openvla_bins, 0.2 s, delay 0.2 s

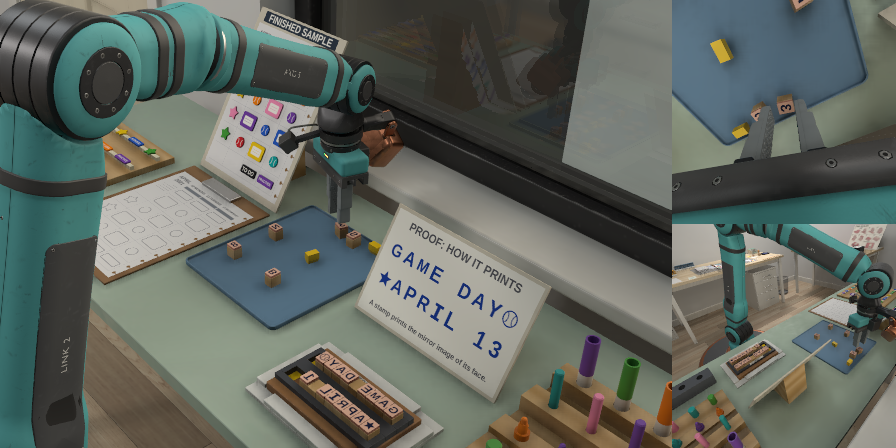R 5 -22 1441, -2 85 53, -43 -48 76, 25. Camera 1536, 2 -85 -53

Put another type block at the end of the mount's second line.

127 132 131 128 128 128 57
